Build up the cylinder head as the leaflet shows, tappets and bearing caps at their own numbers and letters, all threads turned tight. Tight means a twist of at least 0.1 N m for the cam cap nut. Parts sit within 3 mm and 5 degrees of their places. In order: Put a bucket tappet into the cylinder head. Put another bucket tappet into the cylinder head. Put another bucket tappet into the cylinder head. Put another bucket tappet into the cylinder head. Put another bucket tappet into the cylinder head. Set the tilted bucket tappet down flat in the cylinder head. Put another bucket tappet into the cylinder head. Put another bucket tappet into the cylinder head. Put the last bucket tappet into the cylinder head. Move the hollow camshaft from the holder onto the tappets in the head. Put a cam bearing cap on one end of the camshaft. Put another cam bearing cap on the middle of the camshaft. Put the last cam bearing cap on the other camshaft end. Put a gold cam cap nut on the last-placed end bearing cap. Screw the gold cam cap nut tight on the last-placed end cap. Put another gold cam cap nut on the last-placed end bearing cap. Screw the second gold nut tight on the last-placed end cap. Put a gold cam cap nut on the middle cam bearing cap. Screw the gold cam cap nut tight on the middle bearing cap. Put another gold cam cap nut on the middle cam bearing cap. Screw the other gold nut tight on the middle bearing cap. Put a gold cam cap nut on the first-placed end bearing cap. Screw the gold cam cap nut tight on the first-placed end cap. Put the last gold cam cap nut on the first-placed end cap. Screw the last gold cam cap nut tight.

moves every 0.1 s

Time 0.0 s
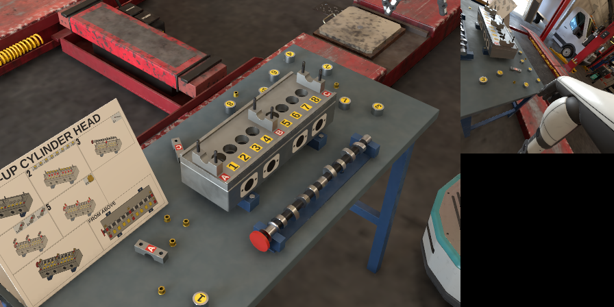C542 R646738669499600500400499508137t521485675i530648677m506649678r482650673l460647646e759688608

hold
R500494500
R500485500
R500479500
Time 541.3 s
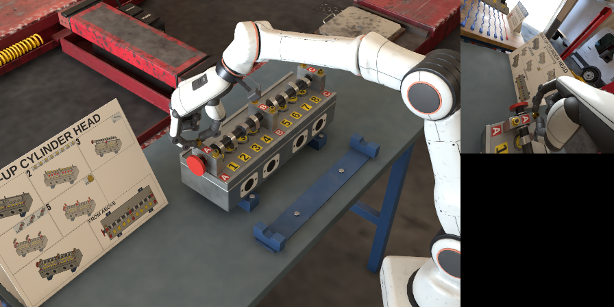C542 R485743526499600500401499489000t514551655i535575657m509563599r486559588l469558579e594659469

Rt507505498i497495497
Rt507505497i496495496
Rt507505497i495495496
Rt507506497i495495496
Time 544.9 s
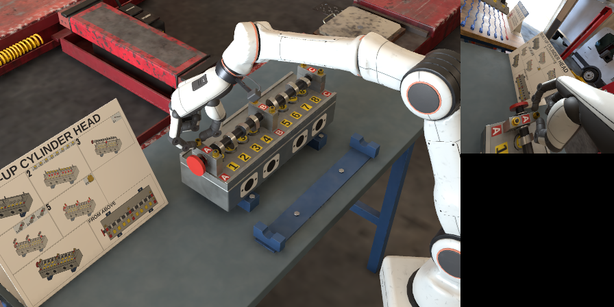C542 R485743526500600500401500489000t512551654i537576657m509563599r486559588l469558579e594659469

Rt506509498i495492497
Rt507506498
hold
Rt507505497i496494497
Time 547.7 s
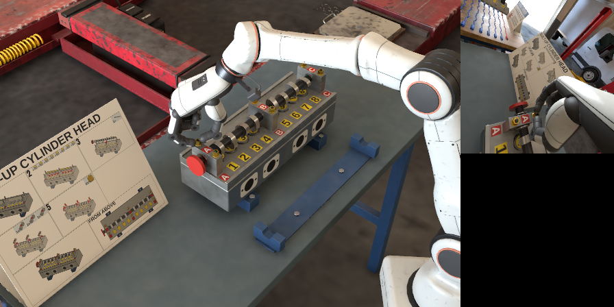C542 R484743527499600500401499489000t522549655i528579658m509563599r486559588l469558579e594659469

Rt507506497
hold
Rt502497500i500502500
Rt501495500i500505500
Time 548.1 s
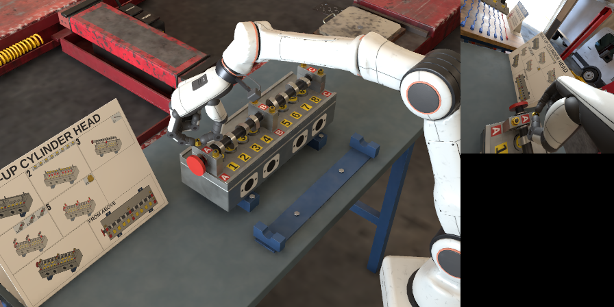C542 R485743527499600500401499489002t526548654i526579657m509563599r486559588l469558579e594659469

Rt499495500
Rt494498500i504502500
Rt489502500i509498500
Rt488505500i511495500
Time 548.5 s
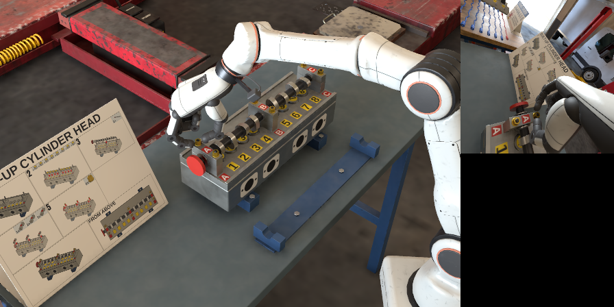C542 R485744526500600500401500489006t517545655i533582658m509563599r486559588l469558579e594659469

Rt492505499i507495499
Rt498506499i501494498
Rt504508499i497492498
Rt506509498i495492497
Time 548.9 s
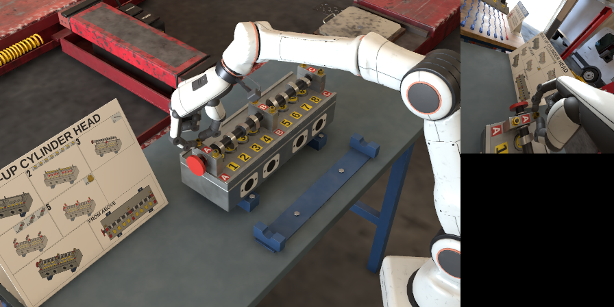C542 R485743526499600500401499489000t513551654i536575657m509563599r486559588l469558579e594659469

Rt507506499
hold
Rt507504498i496495497
Rt507504497i495495496
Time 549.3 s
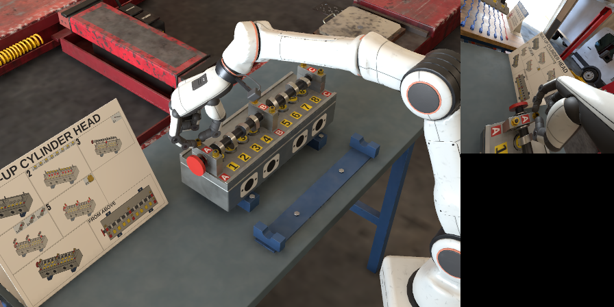C542 R484743527499600500401499489000t516551655i534577658m509563599r486559588l469558579e594659469

Rt508505497i495495496
Rt508505497i495494496
Rt508506497
Rt507507497i498493496
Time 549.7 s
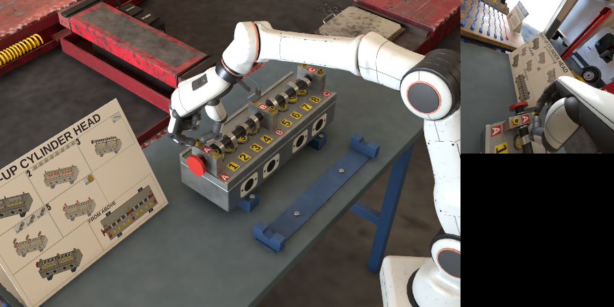C542 R484743527499600500401499489001t523549655i527579658m509563599r486559588l469558579e594659469

Rt506507497
Rt502499500i499501500
Rt501496500i499504500
Rt500495500i499505500
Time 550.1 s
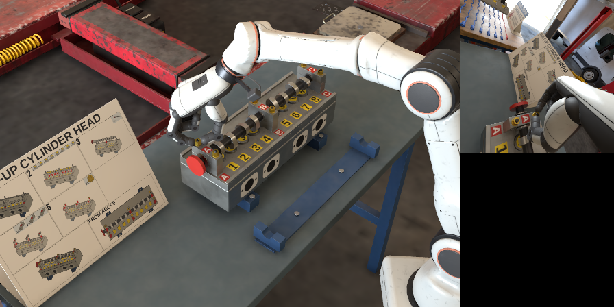C542 R485744526500600499401500489005t526546655i526581658m509563599r486559588l469558579e594659469

Rt497497499i503503499
Rt491500500i508500500
Rt488503500i511496500
Rt489505500i509495500
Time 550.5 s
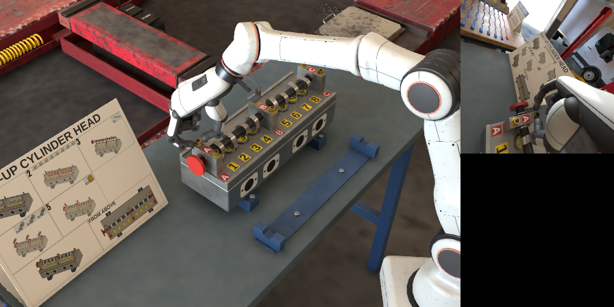C542 R485744526500600500401500489006t517545654i534582657m509563599r486559588l469558579e594659469

Rt496506500i504494499
Rt502507499i498493498
Rt506509498i495492497
Rt506506499i495494498
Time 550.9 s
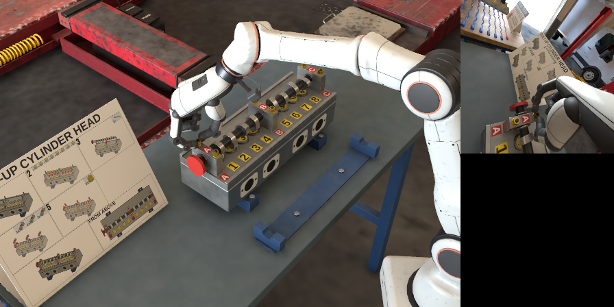C542 R485743526500600500401499489000t514552655i536575657m509563599r486559588l469558579e594659469

Rt507506498
Rt507505498i496495497
Rt507505497i496495496
Rt507506497i496495496
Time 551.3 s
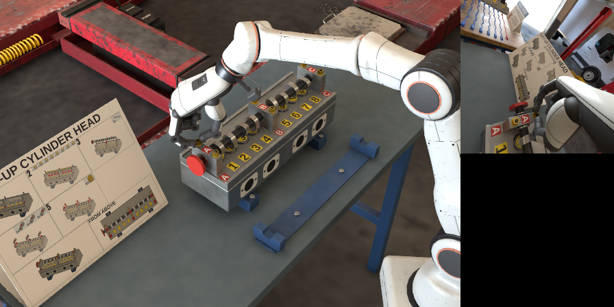C542 R484743527500600500401499489000t518550655i533577658m509563599r486559588l469558579e594659469

Rt507506496i496495496
Rt507506496i496494496
Rt507506496i496494496
Rt506507497
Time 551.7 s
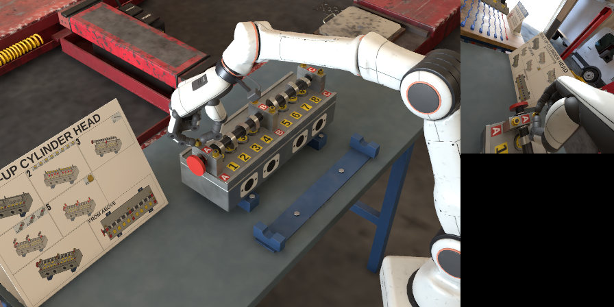C542 R484743526499600500401499489001t524549654i526578657m509563599r486559588l469558579e594659469

Rt503499500i499500500
Rt502496500i500503499
Rt502495500i500505499
Rt499496500i501504500
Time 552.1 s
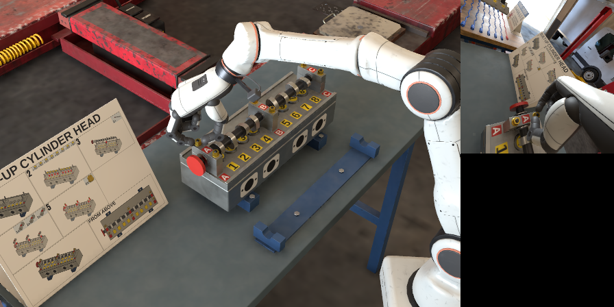C542 R485744526500600500401500489007t526545654i526582656m509563599r486559588l469558579e594659469

Rt493499500i505501500
Rt489502500i510498500
Rt488505500i510495500
Rt493506500i506495500
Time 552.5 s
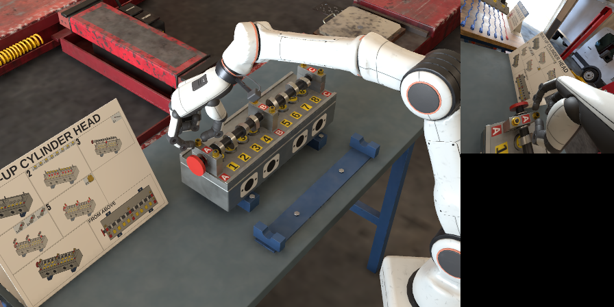C542 R485744526500600500401500489003t513547654i537580657m509563599r486559588l469558579e594659469

Rt499507499i500494499
Rt505508499i496492498
Rt506508498i495492497
Rt506505499
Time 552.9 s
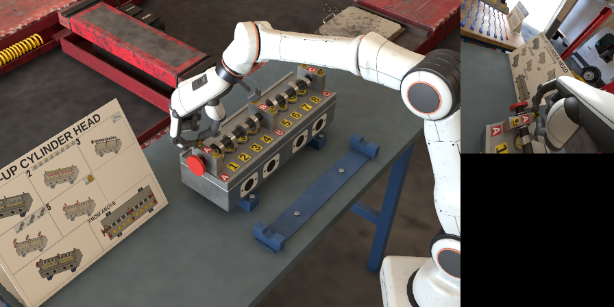C542 R485743526499600500401499489000t514552654i535575657m509563599r486559588l469558579e594659469

Rt506505498i496495497
Rt507504498
Rt508505497i496495496
Rt508505497i495495496
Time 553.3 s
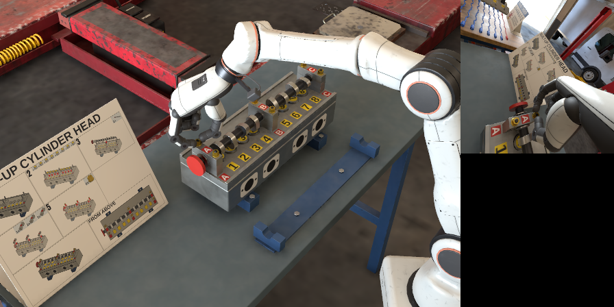C542 R484743527499600500401499489000t518550655i532577658m509563599r486559588l469558579e594659469

Rt508505497i495495496
Rt508506497i496494496
Rt507506497
Rt506507497
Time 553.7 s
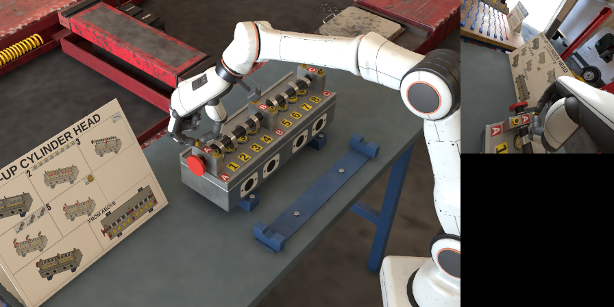C542 R484743527499600500401499489001t524549654i526579657m509563599r486559588l469558579e594659469

Rt502498500i500501500
Rt501495500i499504500
Rt500495500i500505499
Rt496497500i504503500
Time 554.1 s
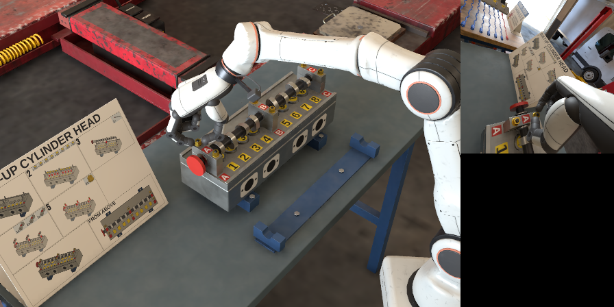C542 R485744526500600500401500489008t525544654i526583657m509563599r486559588l469558579e594659469

Rt490501500i508499500
Rt488504500i511496500
Rt491505500i508495500
Rt497506499i503494499
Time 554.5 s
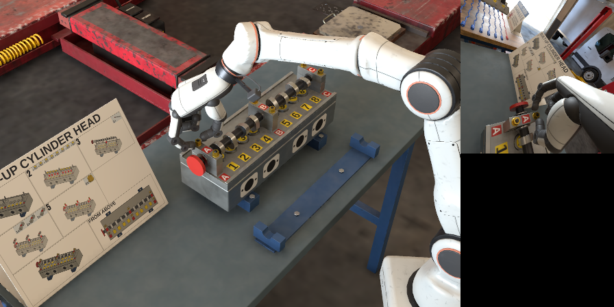C542 R485744526500600500401500489001t512548654i538579657m509563599r486559588l469558579e594659469

Rt503508499i497493498
Rt506509498i495491497
Rt507506499i496494498
hold
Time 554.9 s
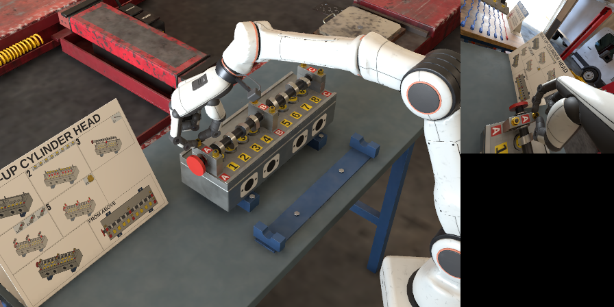C542 R485743527499600500401499489000t515552655i535574657m509563599r486559588l469558579e594659469

Rt507505498i496496497
Rt507504497i496496496
Rt507504497i495496496
Rt507505497i495495497
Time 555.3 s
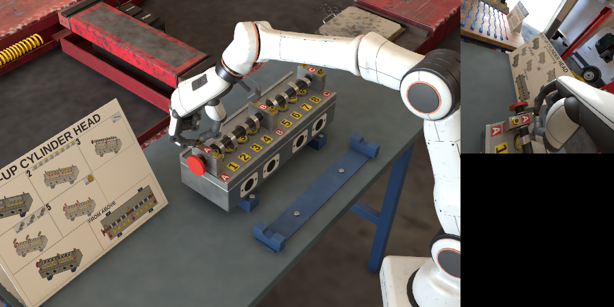C542 R484743527500600500401500489000t519550654i531577657m509563599r486559588l469558579e594659469

Rt508505497i496495497
Ri497494497
R501500499t506507497i499494497
Rt503499500i499501500
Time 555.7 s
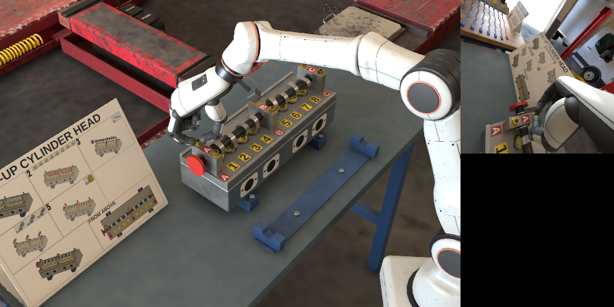C542 R484743527500600500401500489000t524549654i526578657m509563599r486559588l469558579e594659469

Rt502496500i499505500
Rt501495500i499505500
Rt498496500i502504500
Rt493499500i507501500
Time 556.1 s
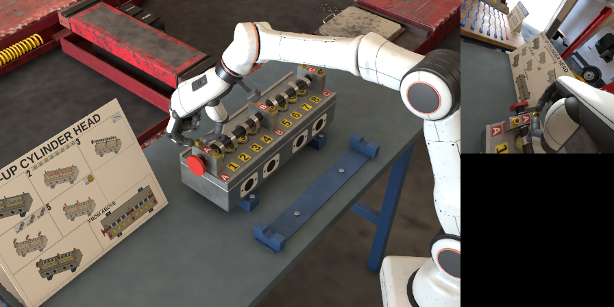C542 R484744526500600500401500489008t524544654i527583657m509563599r486559588l469558579e594659469

Rt488503500i510497500
Rt488505500i510495500
Rt494506500i505494499
Rt501507499i499493498
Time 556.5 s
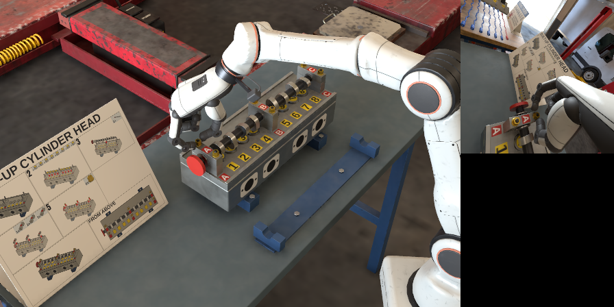C542 R484744526500600500401500489000t512550654i538577657m509563599r486559588l469558579e594659469

Rt506508498i495492497
Rt506508498i495492497
Rt506505499i496495498
Rt507505498
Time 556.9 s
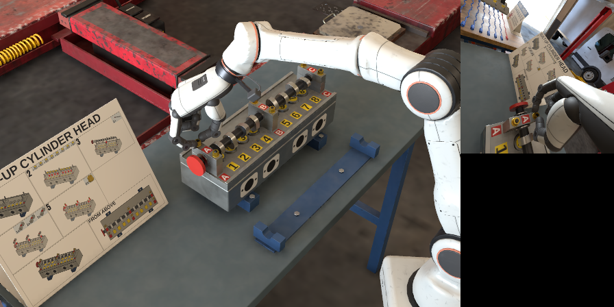C542 R484743526499600500401499489000t514552655i535575657m509563599r486559588l469558579e594659469

Rt507505498i496495497
Rt508505497i496495496
Rt508505497i496495496
Rt508506496i496495496
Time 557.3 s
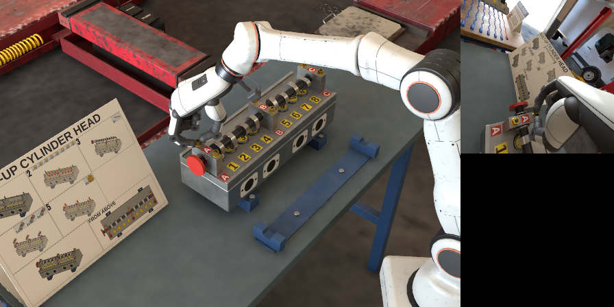C542 R484743527499600500401499489000t521549655i531578658m509563599r486559588l469558579e594659469

Rt507506497i496494496
hold
Rt505507497
Rt502497500i499502500
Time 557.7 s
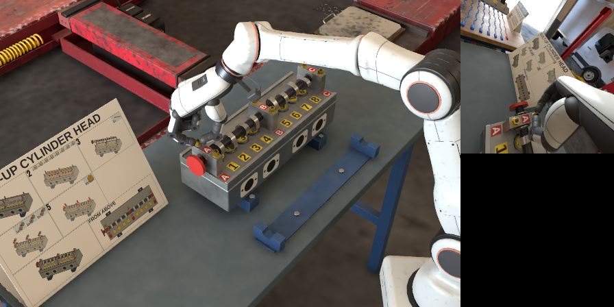C542 R484744527499600500401499489001t525549654i526578657m509563599r486559588l469558579e594659469

Rt501494500i499505500
Rt499495500i500505500
Rt495498500i505502500
Rt490502500i509498500
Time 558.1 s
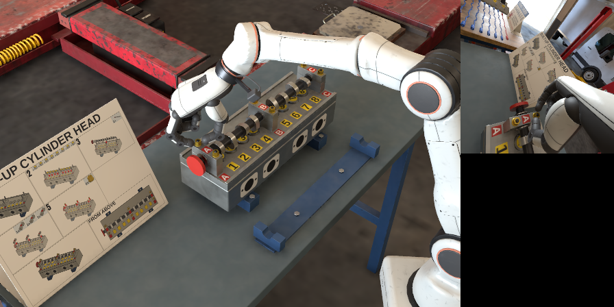C542 R485744526500600500401500489008t522544654i529583657m509563599r486559588l469558579e594659469

Rt488505500i511496500
Rt492506500i507495500
Rt498506500i501494499
Rt504508498i496492497
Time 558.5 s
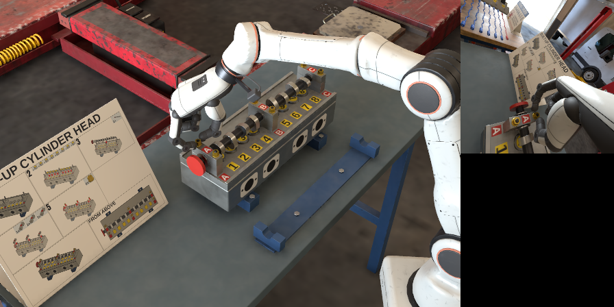C542 R484744526500600500401500489000t513551654i537576657m509563599r486559588l469558579e594659469

Rt506508498i495492497
Rt506506499
Rt507505498i496495497
Rt507505497
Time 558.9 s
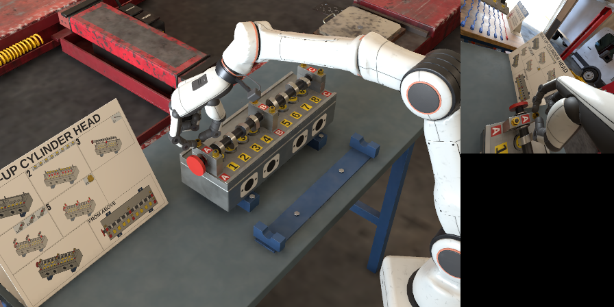C542 R484743527499600500401499489000t516551655i534576658m509563599r486559588l469558579e594659469

Rt508505497i496495496
Rt508506496i496495496
Rt508506496i495495496
Rt508506497
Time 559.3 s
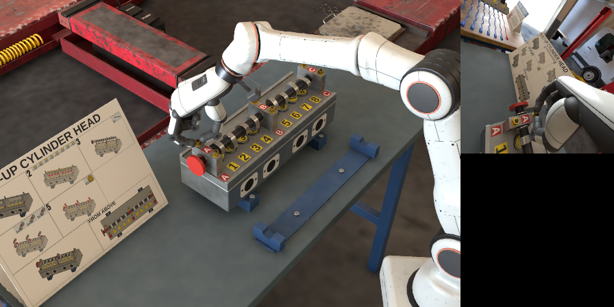C542 R484744527499600500401499489000t520549655i530578657m509563599r486559588l469558579e594659469

Ri497494496
Rt506507497i499493497
Rt503499500i499501500
Rt501495500i499504500
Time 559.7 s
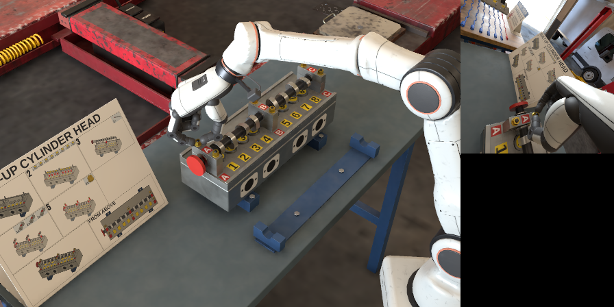C542 R485744527499600500401499489002t526548654i526579658m509563599r486559588l469558579e594659469

Rt500495500i499505499
Rt496497500i502503500
Rt492500500i508500500
Rt488503500i511496500
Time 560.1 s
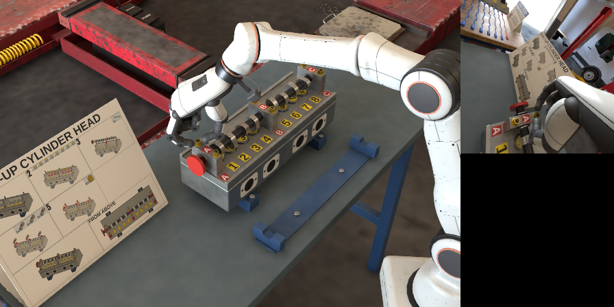C542 R485744526500600500401500489008t521544655i529583657m509563599r486559588l469558579e594659469

Rt490505500i510495500
Rt496506499i504494499
Rt502508499i498493498
Rt506509498i495492497
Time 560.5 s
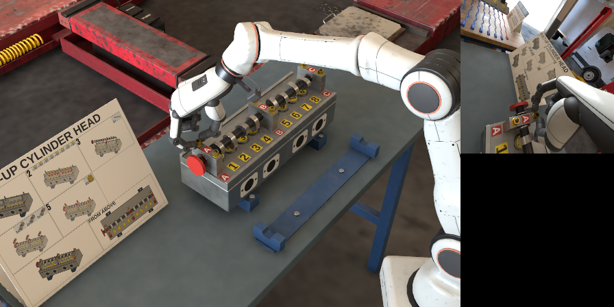C542 R485744526500600500401500489000t514552654i536574656m509563599r486559588l469558579e594659469

Rt506506499i495494498
Rt506505499
Rt506505498
Rt507505497i497495497
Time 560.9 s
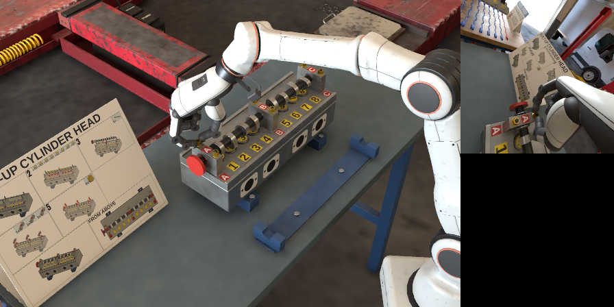C542 R485743527499600500401499489000t516551655i534575657m509563599r486559588l469558579e594659469

Rt508505497i496496497
Rt508505497i495496497
Rt507505496i495495496
Rt507506497
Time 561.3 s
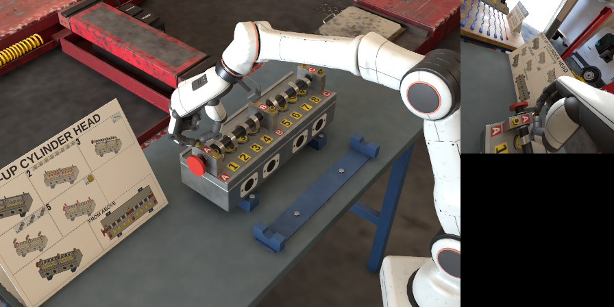C542 R484744527500600500401499489000t522549654i528578657m509563599r486559588l469558579e594659469

Rt507506497i499494497
Rt503499500i499501500
Rt502496500i499504500
Rt501495500i499506500
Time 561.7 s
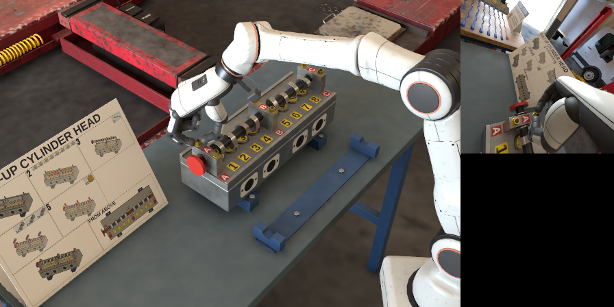C542 R485744526500600500401500489005t526546654i526580657m509563599r486559588l469558579e594659469

Rt499496500i501504500
Rt493499500i505501500
Rt489502500i510497500
Rt488505500i510495500
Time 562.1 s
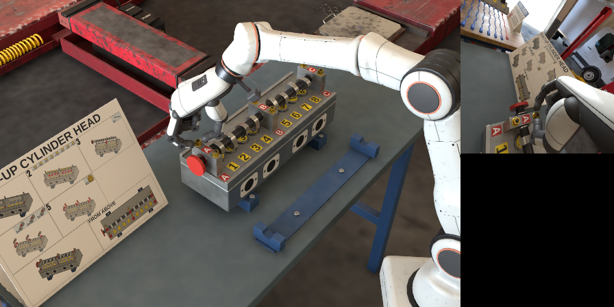C542 R484744526500600500401500489006t516545654i534581657m509563599r486559588l469558579e594659469

Rt493506500i506495499
Rt500507499i500494498
Rt505508499i496492498
Rt506508498i495492497
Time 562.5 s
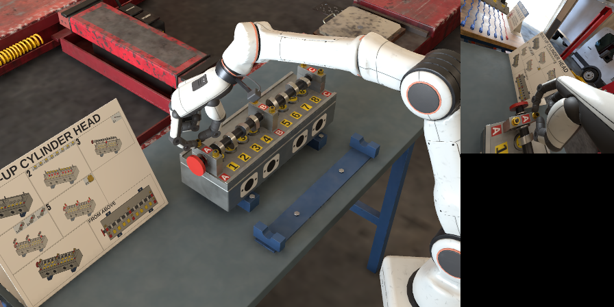C542 R485744526500600500401499489000t514552654i536574656m509563599r486559588l469558579e594659469

Rt506505499i496495498
Rt507505498
Rt507505498i496495497
Rt507505497i496495496
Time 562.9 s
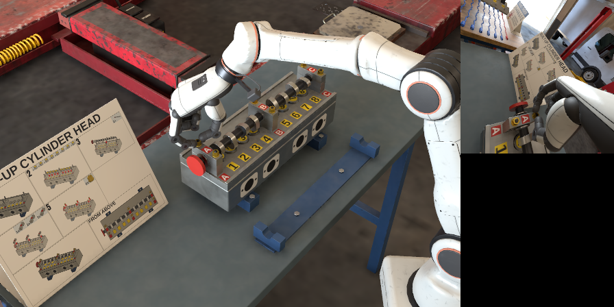C542 R484743527500600500401499489000t517551655i533576657m509563599r486559588l469558579e594659469

Rt508505497
Rt508505496i496495496
Rt507506497i496495497
Rt506506497
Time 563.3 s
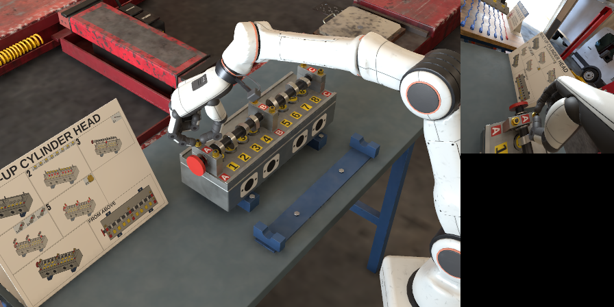C542 R484744527500600500401500489000t523549654i527578657m509563599r486559588l469558579e594659470

Rt505507497
Rt502498500i499503500
Rt502495500i499506500
Rt501495501
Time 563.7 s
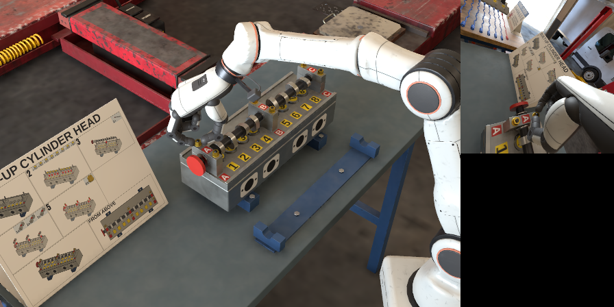C542 R485744526500600500401500489006t526546654i526582657m509563599r486559588l469558579e594659469

Rt496497500i504502500
Rt490500500i508499500
Rt488504500i511496500
Rt491505500i508495500
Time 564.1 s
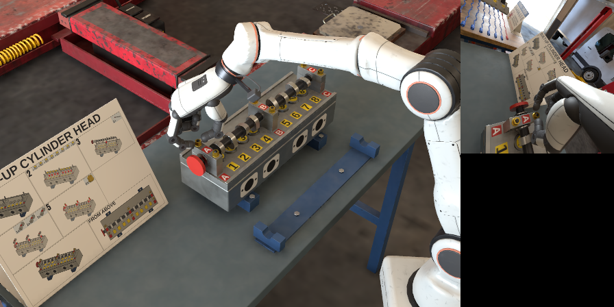C542 R484744526500600500401500489004t514547654i536580657m509563599r486559588l469558579e594659469

Rt497506500i503494499
Rt503508499i497493498
Rt506509498i495491497
Rt506506499i496494498
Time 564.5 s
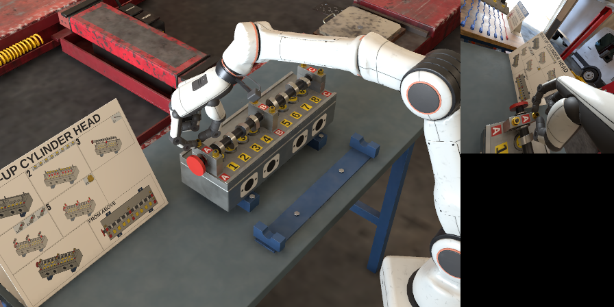C542 R485744526500600500401499489000t514552655i536574656m509563599r486559588l469558579e594659469

Rt506505498
Rt507505498i496496497
Rt507505497
Rt508505496i496496496
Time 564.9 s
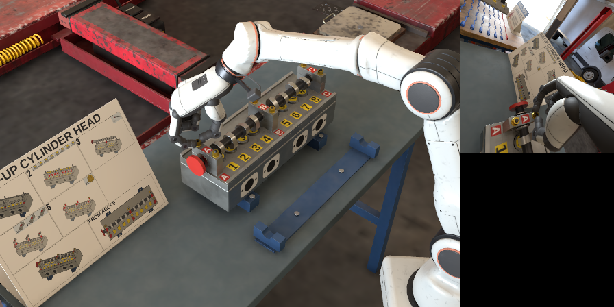C542 R484743527500600500401499489000t518550655i533576657m509563599r486559588l469558579e594659469

Rt508505496i496495496
Rt507506497i495495497
Rt507506497
hold
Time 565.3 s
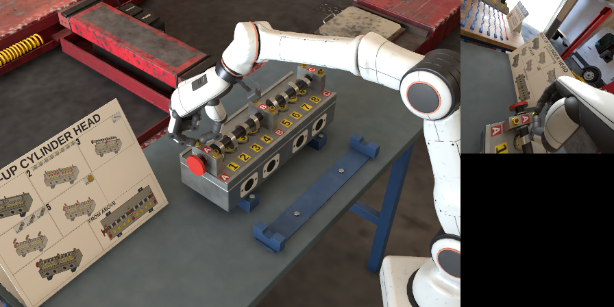C542 R484744527500600500401499489000t523549654i527578657m509563599r486559588l469558579e594659469

Rt503499500i499502500
Rt502496500i499505499
Rt501494500i499505499
Rt498496500i502503500
